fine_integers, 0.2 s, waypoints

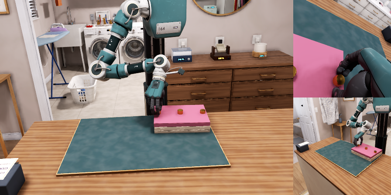R 364 -133 963, 1 1 -100, 78 -63 0, 31, tips 14 23 124, 24 69 125, 6 69 125, -10 42 58, -22 41 53. Base. Camera 1405 -462 1495, -89 24 -39, 27 96 -4
36364,-13305,96330,-28354,-13467,-125,3125,1424,2259,12395,2371,6870,12504,559,6897,12462,-990,4225,5785,-2192,4121,5251,0,0,0

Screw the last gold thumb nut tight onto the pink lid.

36501,-13322,96445,-27131,-15760,-130,3334,1450,2242,12370,2371,7116,12507,659,7097,12462,-983,4086,6377,-2127,3954,5823,-50,10,1
